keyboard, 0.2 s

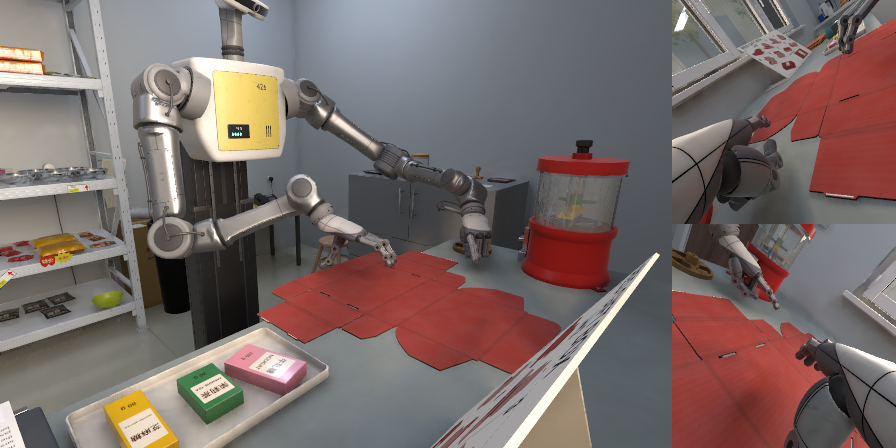R 51 340 860, 16 98 -8, 89 -18 -41, 104, tips 6 -39 115, 25 142 112, 7 143 112, -12 143 108. L 357 364 936, -4 97 -23, 11 24 97, 0, tips 29 -91 94, 29 -155 104, 5 -44 70, -11 -41 63. Base. Camera 1165, 0 25 97, 100 0 0

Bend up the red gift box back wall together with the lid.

L> d16 f3 s7 k2 e1
